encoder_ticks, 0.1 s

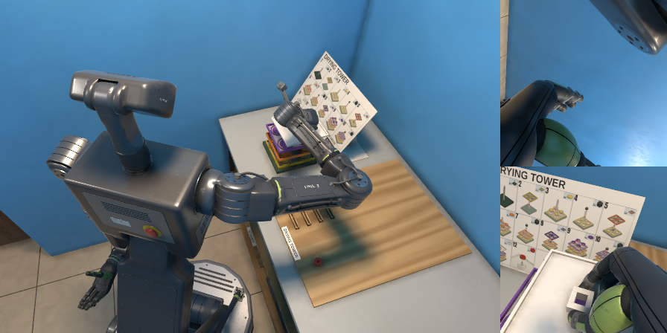R joints 62 60 -62 116 35 -86 116, 542 -296 1021, 40 27 -87, 55 -83 0, 15, tips 14 25 124, 15 65 126, 7 45 63, -10 43 56, -22 42 51. L joints 8 17 -120 27 117 -98 -7, -144 284 701, -64 16 75, 77 15 62, 96, tips 15 12 123, 21 -106 124, 4 -106 125, -13 -107 122, -28 -104 102. Torso joints 458. Base. Camera -364 -386 1854, 61 19 -77, 29 -96 -1
2757,2725,1344,3366,2447,1064,3368,15,14,25,124,15,65,126,7,45,63,-10,43,56,-22,42,51,2142,2245,686,2351,3382,928,1972,96,15,12,123,21,-106,124,4,-106,125,-13,-107,122,-28,-104,102,458,0,0,2048

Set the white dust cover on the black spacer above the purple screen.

2781,2651,1330,3295,2428,1056,3358,0,15,39,121,17,51,122,7,45,63,-10,43,56,-21,42,51,2143,2247,686,2354,3382,928,1973,96,15,12,123,21,-106,124,4,-106,125,-13,-107,122,-28,-104,102,457,0,0,2048
